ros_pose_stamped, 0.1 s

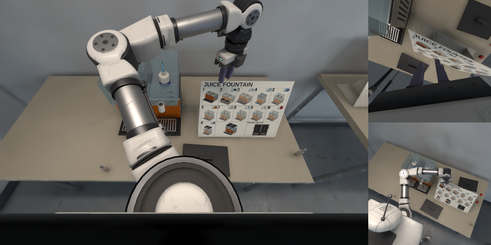R 701 -162 326, 1 1 -100, 60 -80 -1, 28. Base. Head 0 58. Camera 239 0 725, 53 0 -85, 0 -100 0
pose: {position: {x: 0.7007, y: -0.1619, z: 0.3262}, orientation: {x: -0.948, y: -0.318, z: -0.005, w: 0.006}}
gripper: {position: 0.0276}
base: {forward: 0.0000, left: 0.0000, turn_left: 0.000}
head: {pan: 0.000, tilt: 1.011}

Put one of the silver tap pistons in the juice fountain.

pose: {position: {x: 0.6786, y: -0.2068, z: 0.3052}, orientation: {x: -0.959, y: -0.284, z: -0.004, w: 0.002}}
base: {forward: 0.0001, left: -0.0002, turn_left: 0.000}
head: {pan: 0.000, tilt: 1.010}
